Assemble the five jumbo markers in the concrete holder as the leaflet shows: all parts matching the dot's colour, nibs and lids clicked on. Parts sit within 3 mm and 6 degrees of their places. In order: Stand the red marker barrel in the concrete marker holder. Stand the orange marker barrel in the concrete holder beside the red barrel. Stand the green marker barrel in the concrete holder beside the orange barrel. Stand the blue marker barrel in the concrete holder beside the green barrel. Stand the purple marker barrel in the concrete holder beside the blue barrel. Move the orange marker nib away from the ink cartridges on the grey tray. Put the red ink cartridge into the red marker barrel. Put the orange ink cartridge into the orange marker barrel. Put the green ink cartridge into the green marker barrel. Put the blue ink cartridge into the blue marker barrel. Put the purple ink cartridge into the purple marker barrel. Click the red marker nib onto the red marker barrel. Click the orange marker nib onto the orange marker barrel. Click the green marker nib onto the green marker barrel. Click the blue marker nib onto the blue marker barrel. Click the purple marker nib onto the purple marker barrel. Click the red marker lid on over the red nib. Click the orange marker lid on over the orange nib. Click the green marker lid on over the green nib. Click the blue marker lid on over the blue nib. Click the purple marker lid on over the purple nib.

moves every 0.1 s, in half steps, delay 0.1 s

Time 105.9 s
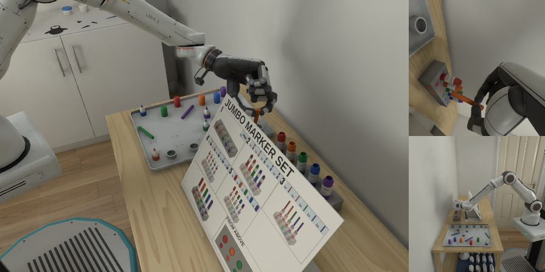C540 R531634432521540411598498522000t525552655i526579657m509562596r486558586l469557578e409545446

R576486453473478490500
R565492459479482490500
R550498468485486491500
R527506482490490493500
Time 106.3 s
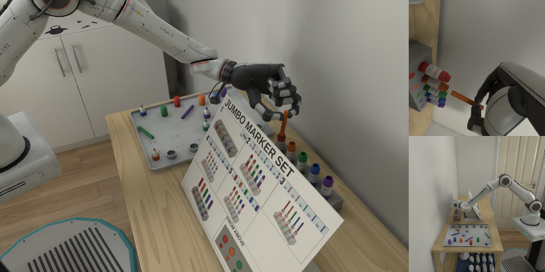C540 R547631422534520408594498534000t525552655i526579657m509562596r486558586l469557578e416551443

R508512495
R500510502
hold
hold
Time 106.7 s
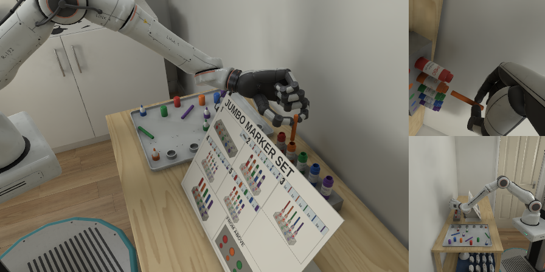C540 R552632420538515409592497538000t525552655i526579657m509562596r486558586l469557578e419555441

hold
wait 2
R496498500
hold
hold
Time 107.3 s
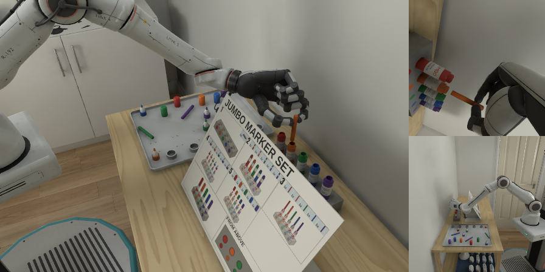C540 R551632420538515409592497538000t525552655i526579657m509562596r486558586l469557578e419554441

hold
R500500500
R500502498
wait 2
R498498500
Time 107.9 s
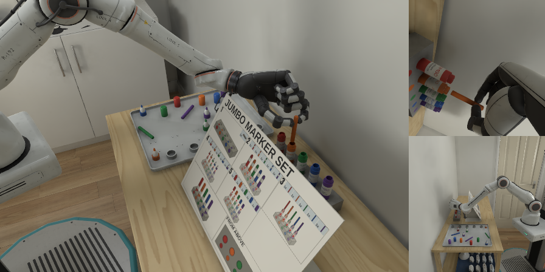C540 R552633420538515409592497538000t525552655i526579657m509562596r486558586l469557578e419555441

hold
R498500500
R496502502498500498500
R496506502494500498500
R496510502
R498510500498500498500
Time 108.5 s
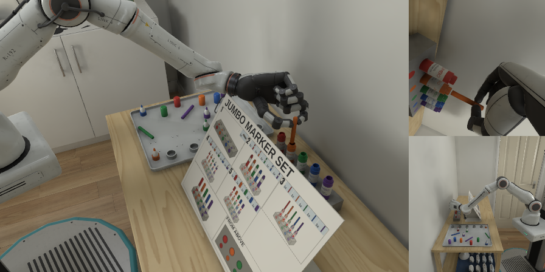C540 R551634420539513409592497538000t525552655i526579657m509562596r486558586l469557578e420556442

R498506500
hold
hold
R498516500t500504498i501496499m500500502l501500501
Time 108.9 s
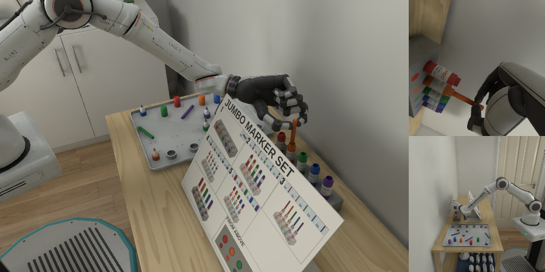C540 R551636420539512409592496539000t525552655i526579657m509562596r486558586l469557578e421557442

R498534500r500500501l501500502
R498544500m500500503r500500502
R498540500l501500502
R498534500
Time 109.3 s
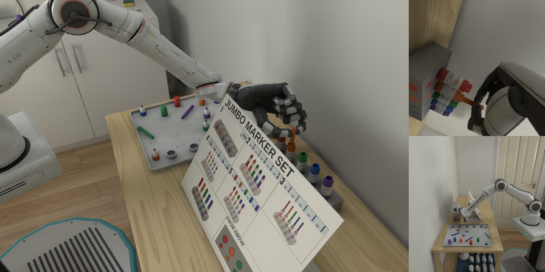C540 R551643420538512408592496538000t524553654i526579657m509562599r486558588l470557580e423561443

R498528500t500503499
R498514500t500501500i500499500l500500499
Rt500499500i500501500m500500499
R498496500t500499500i500501500
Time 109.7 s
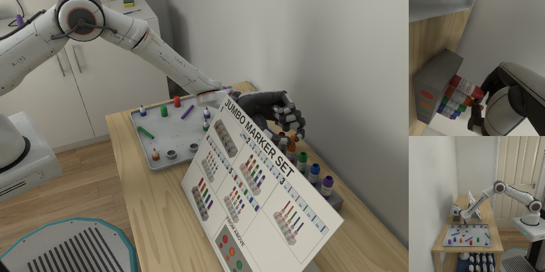C540 R552648420539512408592496538000t524552655i526579658m509562600r486558588l470557580e425565443

Rt500498500i500502500
Rt500497500i500503500
R498498500t500494500i499507500m500500501l500500501
Ri499507499m500500503r500500503l500500502
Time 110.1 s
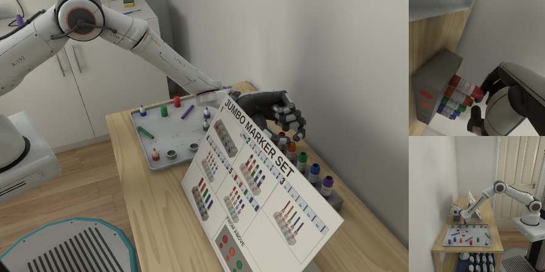C540 R552648420539512409592496538002t524549655i526582658m509562599r486558588l469557580e425565443

Rm500500505l500500502
Rm499500505r500500503l501499503
Rr500499502l501500502
Rr500499502l501500502
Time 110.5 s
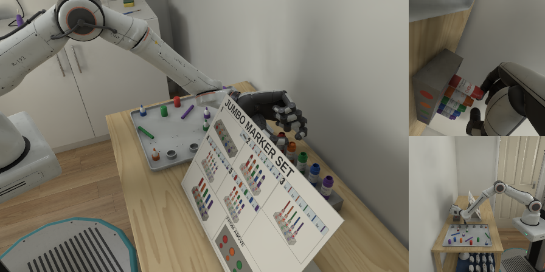C540 R552648420539512409592496538009t524545655i525589657m509562604r486558592l470556583e425565443

Rm500500501l500500502
Rr500500501
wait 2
R492478503500502502500
R481460509502506506500
R458462521503510516500
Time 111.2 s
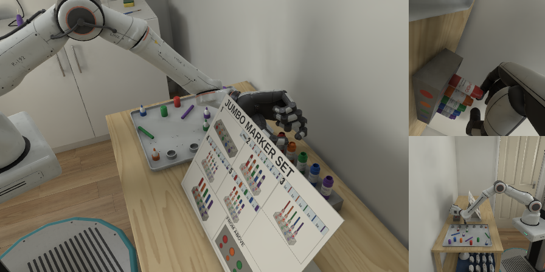C540 R551647420538512408592497538009t524545655i525589657m509562605r486557594l469556585e424564444

R436480529504512526500
R427488533508514533500
R430494531512514533500
R434498531516512535500
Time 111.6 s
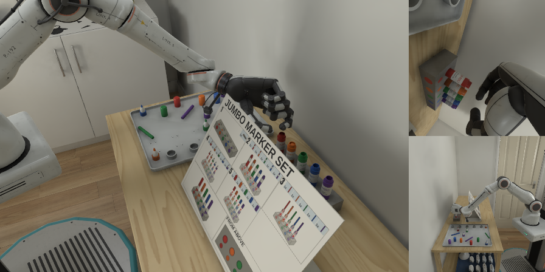C540 R539642426528520406594512531009t524545655i525589657m509562605r486557594l469556585e417554446

R440500528518512533500
R442502526520510533500
R442502524522508534500
R446500522524506532500
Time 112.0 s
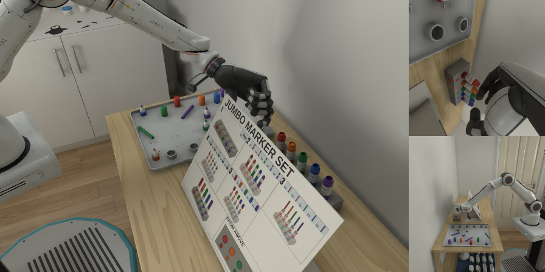C540 R525644432515536408591532527009t524545655i525589657m509562605r486557594l469556585e410546447

R448502520528506530500
R449504518530504528500
R451504518530502526500
R451502516530502526500
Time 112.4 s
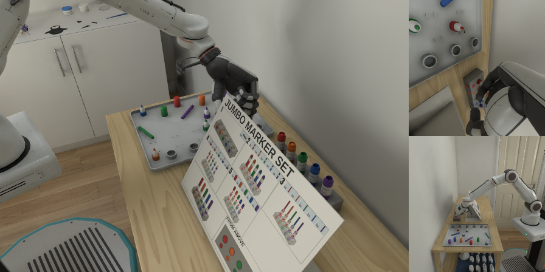C540 R513646438503554416583546533009t524545655i525589657m509562605r486557594l469556585e404540444

R451504516532502524500
R451506514534500523500
R451506514535500521500
R449506514537500519500
